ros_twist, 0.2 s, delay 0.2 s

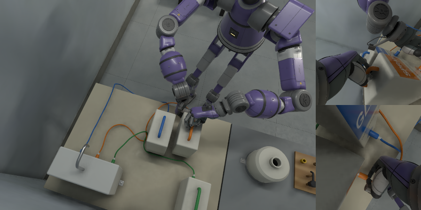R 507 119 823, -22 79 -57, 24 -52 -82, 0, tips 17 38 105, 19 54 107, 6 44 67, -10 40 59. L 608 160 995, 57 12 -82, -44 88 -18, 0, tips 19 -43 120, 23 -60 124, 5 -54 123, -10 -42 56. Base. Camera 942 205 1840, -34 -24 -91, -67 74 5

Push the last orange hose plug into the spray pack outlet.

right_twist: {linear: {x: 0.004, y: 0.002, z: 0.002}, angular: {x: 0.00, y: 0.00, z: 0.00}}
right_gripper: {position: 0.000}
right_thumb: {thumb_x: 0.000, thumb_y: 0.000, thumb_z: 0.000}
right_index: {index_x: 0.000, index_y: 0.000, index_z: 0.000}
right_middle: {middle_x: 0.000, middle_y: 0.000, middle_z: -0.007}
right_ring: {ring_x: 0.000, ring_y: 0.000, ring_z: 0.000}
left_twist: {linear: {x: 0.000, y: 0.000, z: 0.000}, angular: {x: 0.00, y: 0.00, z: 0.00}}
left_gripper: {position: 0.000}
left_thumb: {thumb_x: 0.000, thumb_y: 0.000, thumb_z: 0.000}
left_index: {index_x: 0.000, index_y: 0.000, index_z: 0.000}
left_middle: {middle_x: 0.000, middle_y: 0.000, middle_z: 0.000}
left_ring: {ring_x: 0.000, ring_y: 0.000, ring_z: 0.000}
cmd_vel: {linear: {x: 0.000, y: 0.000}, angular: {z: 0.00}}
